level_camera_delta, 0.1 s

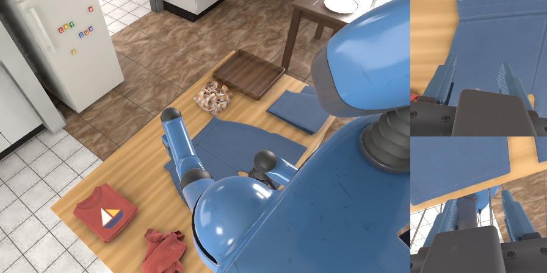R 176 1047 511, 1 100 1, 74 -1 67, 60. L -144 1050 707, 0 100 0, 81 -1 58, 58. Base. Camera 1213, -2 80 60, 100 2 0

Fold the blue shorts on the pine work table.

R474503470499498501496 L492501500500500500495 B500500500
